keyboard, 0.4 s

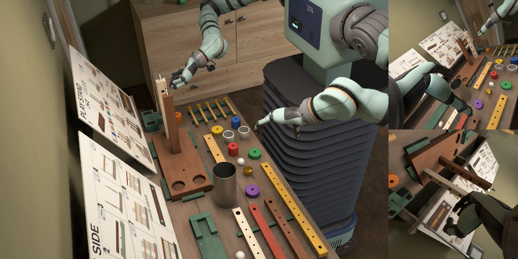R -149 687 1087, -91 39 14, -12 7 -99, 9, tips 14 24 90, 15 55 91, 5 36 62. L 159 620 708, -11 95 29, 97 16 -17, 81, tips 13 10 103, 18 -89 104, 3 -90 105. Base. Camera 882, -6 64 77, 100 9 0

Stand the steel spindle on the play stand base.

R> a19 f23 w17 k1 e4 j15
